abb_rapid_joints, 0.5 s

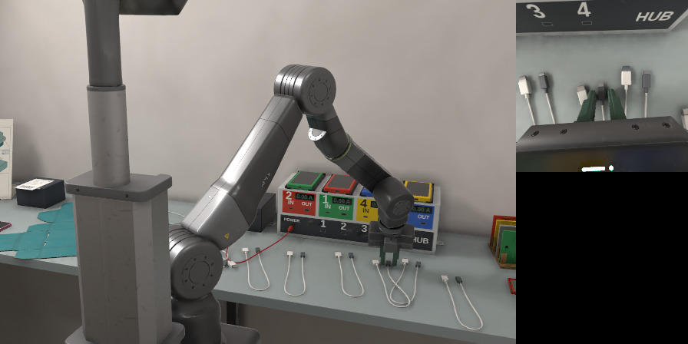R joints 35 51 75 26 38 -58, 571 -358 18, 42 3 -91, 7 -100 0, 20. Torso joints 451. Base. Camera -848 -440 641, 92 29 -27, 31 -95 1
MoveAbsJ [35.1,50.5,74.7,26.1,37.6,-57.9], vmax, fine, tool0;
g_MoveTo 19.9;
Set_torso [451.4];
Set_base [0.0,0.0,0.0];

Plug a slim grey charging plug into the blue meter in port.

MoveAbsJ [35.1,51.1,74.1,26.1,38.0,-57.6], vmax, fine, tool0;
g_MoveTo 0.0;
Set_base [0.2,0.0,0.0];
